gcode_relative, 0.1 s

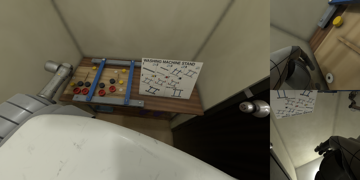R 79 -290 192, 44 -35 82, 51 85 9, 104, tips 9 -10 133, 25 112 135, 7 113 135, -11 113 131. L 423 783 67, -10 35 -93, -96 -28 0, 21, tips 15 -25 122, 17 -77 124, 7 -47 80, -11 -44 71. Base. Camera 114 28 718, 49 20 -85, 38 -93 0

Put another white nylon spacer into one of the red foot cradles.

T2 G91 G1 X0.3 Y-1.0 Z-10.9 A0.0 B0.0 C0.0 S20.8
